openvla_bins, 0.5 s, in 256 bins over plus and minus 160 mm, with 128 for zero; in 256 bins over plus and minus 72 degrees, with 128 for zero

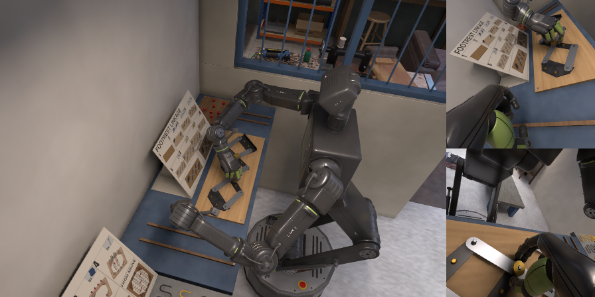R 40 123 1443, -4 70 71, 65 56 -51, 35, tips 14 22 125, 24 71 125, 7 71 125, -10 40 66, -21 40 59. L -132 268 1173, -4 70 71, 17 71 -69, 18, tips 17 -24 106, 17 -70 108, 6 -43 74, -10 -40 66, -21 -39 60. Base. Camera 1950, 4 -70 -71

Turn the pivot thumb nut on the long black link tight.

127 128 127 128 128 128 65 128 133 128 128 124 128 128 125 128 128 128 128 128 128 128 128 128 128 128 128 128 47 128 128 128 128 128 128 128 128 128 128 128 128 128 128 128 128 128 128
